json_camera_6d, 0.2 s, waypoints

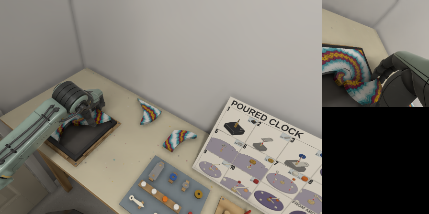R -267 35 772, 4 65 75, -9 -75 66, 60, tips 20 17 149, 31 94 150, 7 97 150, -14 51 67. Base. Camera 666, 12 -68 -73
{"arm": {"position": [-0.267, 0.035, 0.772], "rotation": [-0.995, 0.100, -0.028, -0.094, -0.750, 0.655], "gripper": 0.060, "thumb": [0.020, 0.017, 0.149], "index": [0.031, 0.094, 0.150], "middle": [0.007, 0.097, 0.150], "ring": [-0.014, 0.051, 0.067]}, "base": [0.000, 0.000, 0.000]}

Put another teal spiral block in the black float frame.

{"arm": {"position": [-0.265, 0.038, 0.774], "rotation": [-0.994, 0.107, -0.037, -0.105, -0.751, 0.652], "gripper": 0.045, "thumb": [0.019, 0.025, 0.148], "index": [0.030, 0.091, 0.150], "middle": [0.008, 0.091, 0.149], "ring": [-0.013, 0.051, 0.068]}, "base": [0.000, 0.000, 0.000]}
